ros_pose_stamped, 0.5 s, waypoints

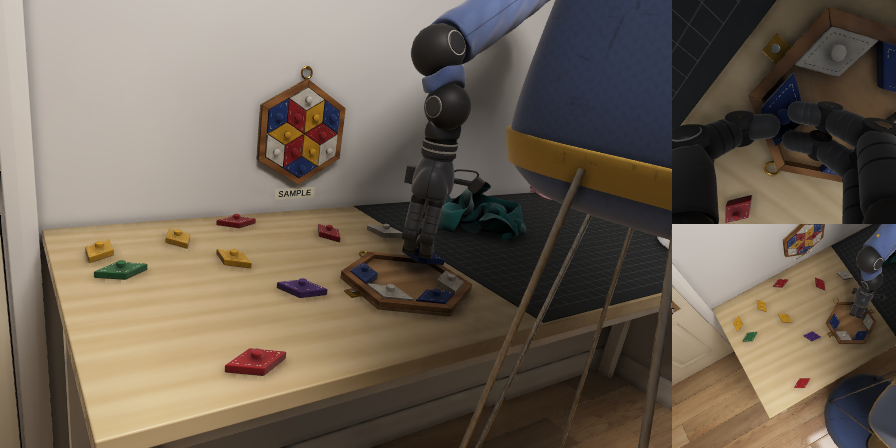R 459 -221 841, 1 0 -100, -42 91 0, 4, tips 0 -16 159, 15 13 160, -15 9 159. Base. Camera -49 601 1216, 62 -71 -34, -72 -69 12
pose: {position: {x: 0.4592, y: -0.2207, z: 0.8411}, orientation: {x: -0.215, y: 0.977, z: -0.001, w: 0.003}}
gripper: {position: 0.0040}
thumb: {thumb_x: 0.0000, thumb_y: -0.0156, thumb_z: 0.1587}
index: {index_x: 0.0152, index_y: 0.0127, index_z: 0.1604}
middle: {middle_x: -0.0152, middle_y: 0.0092, middle_z: 0.1590}
base: {forward: 0.0000, left: 0.0000, turn_left: 0.000}

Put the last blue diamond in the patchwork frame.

pose: {position: {x: 0.4580, y: -0.2236, z: 0.8218}, orientation: {x: -0.212, y: 0.977, z: 0.000, w: 0.003}}
gripper: {position: 0.0000}
thumb: {thumb_x: 0.0000, thumb_y: -0.0140, thumb_z: 0.1577}
index: {index_x: 0.0152, index_y: 0.0099, index_z: 0.1588}
middle: {middle_x: -0.0152, middle_y: 0.0094, middle_z: 0.1589}
